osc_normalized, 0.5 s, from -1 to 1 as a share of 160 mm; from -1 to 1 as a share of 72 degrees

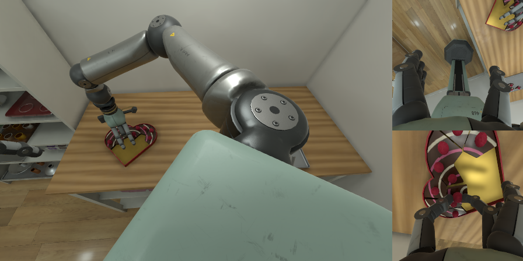R 595 -254 874, -1 0 -100, -83 56 1, 15, tips 0 -17 144, 23 86 140, 0 16 146, -23 87 141. L 408 49 1225, 0 0 -100, 0 -100 0, 126, tips 0 76 145, 23 -74 147, 0 -74 147, -23 -74 147. Base. Head -60 54. Camera 92 -64 1464, 29 -50 -81, -87 -50 0

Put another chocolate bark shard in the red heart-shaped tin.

[0.040, 0.040, -0.096, -0.003, 0.003, 0.006, 1.00, 0.000, 0.000, 0.000, 0.000, 0.000, 0.000, 0.000, 0.000, 0.000, 0.000, 0.000, 0.000, -0.003, 0.000, 0.001, 0.000, 0.000, 0.000, -1.00, 0.000, 0.000, 0.000, 0.000, 0.000, 0.000, 0.000, 0.000, 0.000, 0.000, 0.000, 0.000, 0.000, 0.000, 0.000, 0.000, 0.000]
